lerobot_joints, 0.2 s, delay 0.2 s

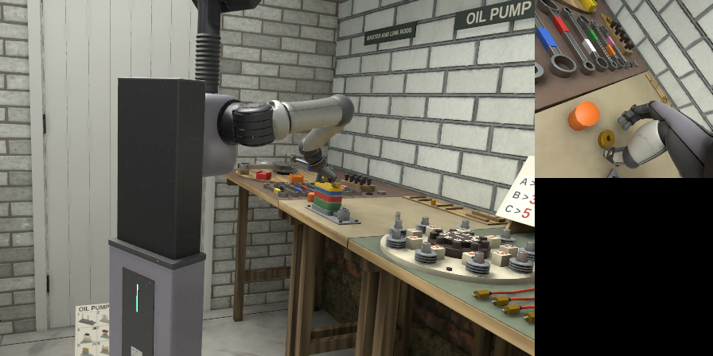R joints 103 23 55 87 -117 -60 97, 599 -65 888, 0 0 -100, 94 -34 0, 39, tips 12 14 104, 20 65 105, 6 65 105, -8 34 55. Torso joints 776. Base. Camera -834 -907 1203, 78 60 -16, 62 -78 6
{"j1.pos": 103.4, "j2.pos": 22.7, "j3.pos": 55.1, "j4.pos": 86.5, "j5.pos": -116.5, "j6.pos": -59.6, "j7.pos": 97.5, "grip.pos": 48, "thumb_x.pos": 12.2, "thumb_y.pos": 13.7, "thumb_z.pos": 104.4, "index_x.pos": 20.0, "index_y.pos": 65.1, "index_z.pos": 105.0, "middle_x.pos": 5.5, "middle_y.pos": 64.6, "middle_z.pos": 104.9, "ring_x.pos": -8.1, "ring_y.pos": 34.0, "ring_z.pos": 55.0, "t1.pos": 776.5, "forward.pos": 0.0, "left.pos": 0.0, "turn_left.pos": 0.0}

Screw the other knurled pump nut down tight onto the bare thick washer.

{"j1.pos": 100.9, "j2.pos": 21.6, "j3.pos": 53.7, "j4.pos": 85.1, "j5.pos": -118.7, "j6.pos": -57.8, "j7.pos": 99.6, "grip.pos": 49, "thumb_x.pos": 12.1, "thumb_y.pos": 13.8, "thumb_z.pos": 104.3, "index_x.pos": 20.0, "index_y.pos": 65.3, "index_z.pos": 105.0, "middle_x.pos": 4.7, "middle_y.pos": 64.3, "middle_z.pos": 104.9, "ring_x.pos": -8.1, "ring_y.pos": 34.0, "ring_z.pos": 55.0, "t1.pos": 776.5, "forward.pos": 0.0, "left.pos": 0.0, "turn_left.pos": 0.0}
